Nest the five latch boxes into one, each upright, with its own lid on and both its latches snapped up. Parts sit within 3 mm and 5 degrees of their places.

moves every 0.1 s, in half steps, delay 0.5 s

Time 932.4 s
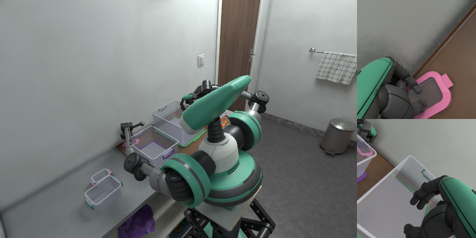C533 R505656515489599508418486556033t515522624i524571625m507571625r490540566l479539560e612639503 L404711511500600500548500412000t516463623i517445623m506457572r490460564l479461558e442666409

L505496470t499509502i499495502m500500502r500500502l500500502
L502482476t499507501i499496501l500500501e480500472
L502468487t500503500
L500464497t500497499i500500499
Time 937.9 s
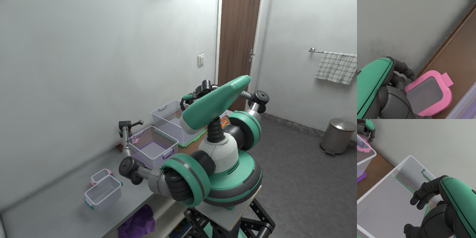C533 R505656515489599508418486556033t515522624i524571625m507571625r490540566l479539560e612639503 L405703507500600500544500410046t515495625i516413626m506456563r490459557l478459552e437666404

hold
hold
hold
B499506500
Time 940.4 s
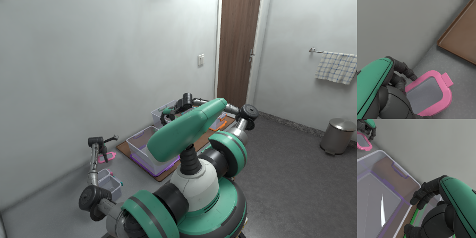C533 R476656475488599508418486555033t515522624i524571625m507571625r490540566l479539560e583639463 L376701466500600500545500411046t515495625i516413626m506455563r490457556l478458551e409666363

hold
L500490492500498500500
L503480483500496500500
L505468468500492500500
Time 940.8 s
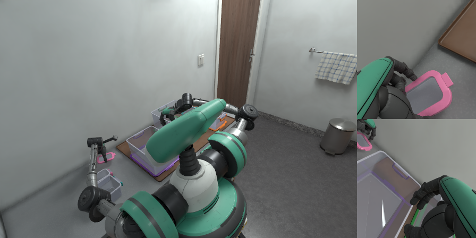C533 R476656475489599508418486555033t515522624i524571625m507571625r490540566l479539560e583639463 L376701466500600500545500411046t515495625i516413626m506455563r490457556l478458551e408666363

L506458455500488500500
L508454436500484500500
L511458422500482500500
L511474411499478499500
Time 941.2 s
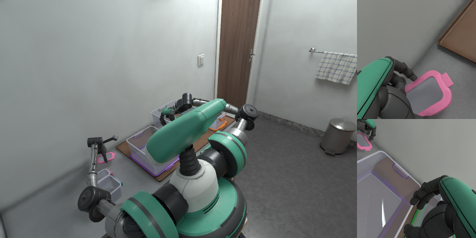C533 R476656475489599508418486555033t515522624i524571625m507571625r490540566l479539560e583639463 L376700465500600500546500411046t515495625i516413626m506455563r490457556l478458551e407666361

L513488407499476499500
L511500414499478499500
L510506427499482499500
L507508446499486499500
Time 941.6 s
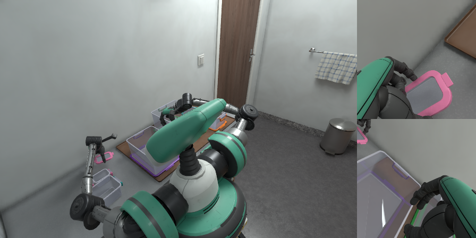C533 R476656475488599508418486555033t515522624i524571625m507571625r490540566l479539560e583639463 L377692454499600501554501416046t515495625i516413626m506455563r490457556l478458551e402667350

L505508465497492500500e495500469
L503504483497496500500
hold
hold
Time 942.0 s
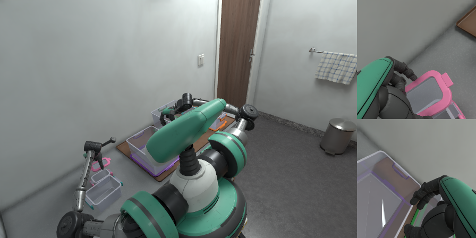C533 R476656475488599508418486555033t515522624i524571625m507571625r490540566l479539560e583639463 L380690436499600501567502426046t515495625i516413626m506455563r490457556l478458551e398671335

hold
hold
L501508499
L501516499
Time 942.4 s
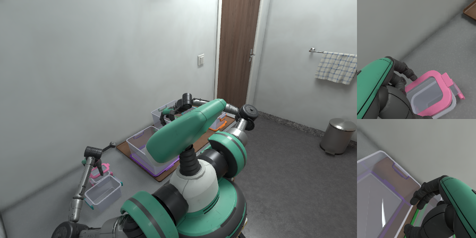C533 R476656475489599508418486555033t515522624i524571625m507571625r490540566l479539560e583639463 L381691429499600501571501430046t515495625i516413626m506455563r490457556l478458551e398671331

L501522496
L501524496500500497500
L503522497
L501518499
L500514500
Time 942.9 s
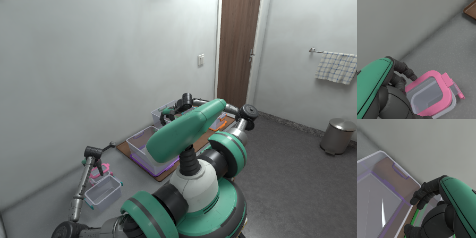C533 R476656475489599508418486555033t515522624i524571625m507571625r490540566l479539560e583639463 L381692429499600500571501430046t515495625i516413626m506455563r490457556l478458551e398672330

L500510500
L500508500
L501508499
L501508499
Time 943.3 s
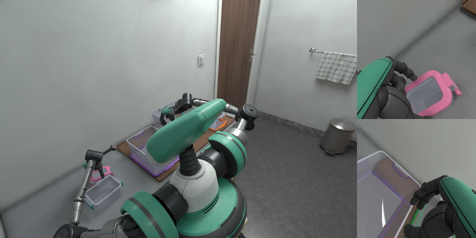C533 R476656475489599508418486555033t515522624i524571625m507571625r490540566l479539560e583639463 L381697429500600500571500430046t515495625i516413626m506455563r490457556l478458551e398673329

L500508500
L500508500
hold
hold
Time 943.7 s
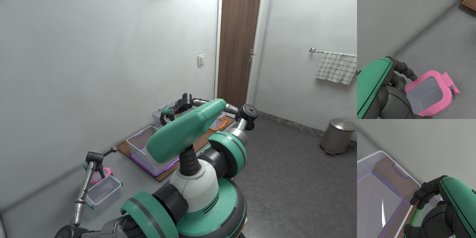C533 R476656475489599508418486555033t515522624i524571625m507571625r490540566l479539560e583639463 L381699429500600500571500430046t515495625i516413626m506455563r490457556l478458551e399674329

L500502500
L500498500
L500498500
L499500501
hold
L497500500
